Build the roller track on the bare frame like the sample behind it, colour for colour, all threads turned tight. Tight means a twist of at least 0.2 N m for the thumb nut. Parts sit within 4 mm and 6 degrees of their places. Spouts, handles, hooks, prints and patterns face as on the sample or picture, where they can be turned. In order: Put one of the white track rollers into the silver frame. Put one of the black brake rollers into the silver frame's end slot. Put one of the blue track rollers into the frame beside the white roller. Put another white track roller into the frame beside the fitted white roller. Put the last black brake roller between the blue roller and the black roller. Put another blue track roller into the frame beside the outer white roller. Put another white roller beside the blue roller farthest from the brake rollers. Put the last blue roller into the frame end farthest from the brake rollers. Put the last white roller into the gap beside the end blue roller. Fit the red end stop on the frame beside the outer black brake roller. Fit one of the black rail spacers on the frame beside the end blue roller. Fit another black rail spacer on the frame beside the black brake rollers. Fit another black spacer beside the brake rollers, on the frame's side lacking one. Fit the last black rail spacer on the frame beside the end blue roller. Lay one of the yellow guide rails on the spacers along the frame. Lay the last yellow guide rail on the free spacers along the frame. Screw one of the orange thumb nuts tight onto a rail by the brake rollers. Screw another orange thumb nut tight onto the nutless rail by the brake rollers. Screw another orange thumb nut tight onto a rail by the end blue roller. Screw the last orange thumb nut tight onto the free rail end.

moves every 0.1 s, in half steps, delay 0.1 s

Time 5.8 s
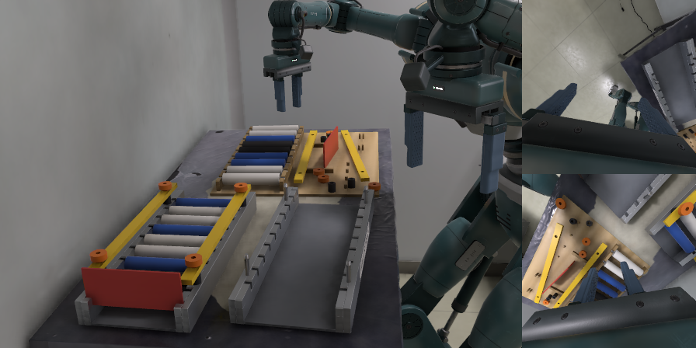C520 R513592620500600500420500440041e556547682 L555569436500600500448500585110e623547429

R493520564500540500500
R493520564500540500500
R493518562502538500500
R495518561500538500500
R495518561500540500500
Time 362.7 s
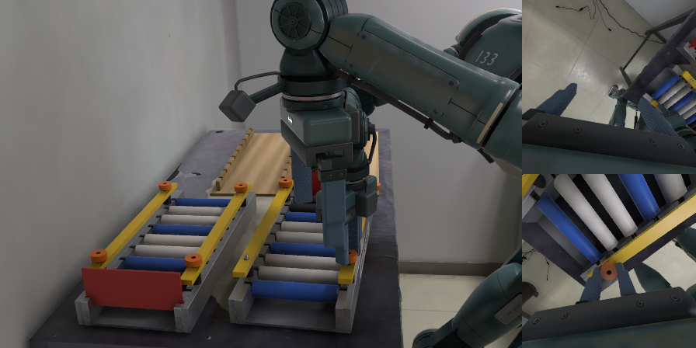C520 R530620482501600500578500563027e541573556 L511569409500600500481500598110e572548379

R502504499500596500500
R502504499502584499500e506520494
R502502499502552499500
R502502499500520500500
hold
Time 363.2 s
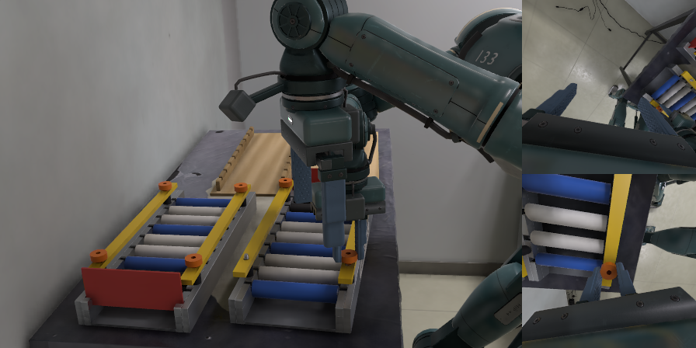C520 R530620482501600499600500510027e542576556 L511569409500600500481500598110e572548379

hold
R500500500
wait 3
R500502500500464500510
R502502499500428500509
R500502500502404499500
R500500500500394500500
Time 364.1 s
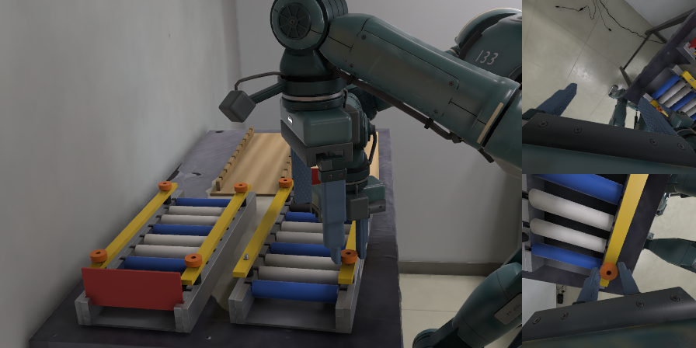C520 R530621482501600500591499542036e542574556 L511569409500600500481500598110e572548379

R500500500500388500500
R500502500500388500500
R499500498500388500500
R500500500500388500500
R500500500499386498500
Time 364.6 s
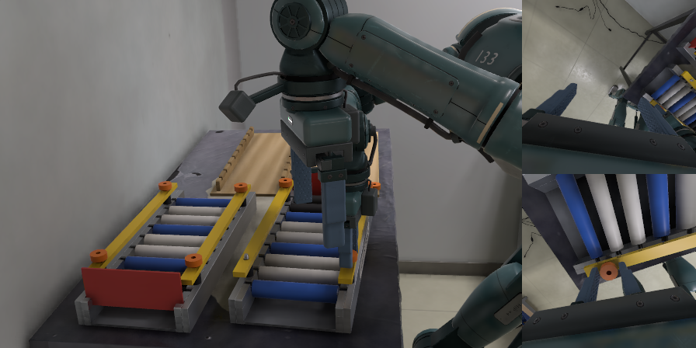C520 R530621482500600500514500599036e541570556 L511569409500600500481500598110e572548379

R500500500499386498500
R498500501500388500500e499496498
R500500500500388500500
R502500499500388500500
R500500500500388500500
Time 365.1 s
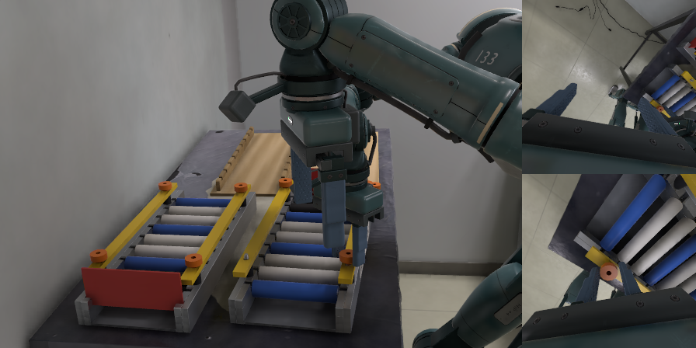C520 R530621482501600500423500564036e540567556 L511569409500600500481500598110e572548379

R500500500499388498500
R498500501499388498500
R498500501500388500500
R500500500500388500500
R502500499500388500500
